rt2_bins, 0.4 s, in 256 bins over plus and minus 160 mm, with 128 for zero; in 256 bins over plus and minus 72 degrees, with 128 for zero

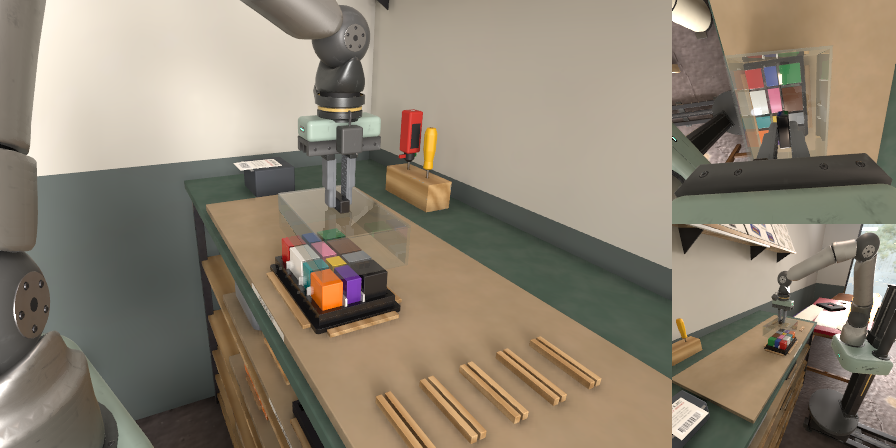R 497 55 175, 1 0 -100, 93 -38 0, 15. Base. Camera 37 -386 401, 66 64 -39, 70 -71 1

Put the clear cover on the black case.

0 121 130 125 128 128 131 255 128 128 128
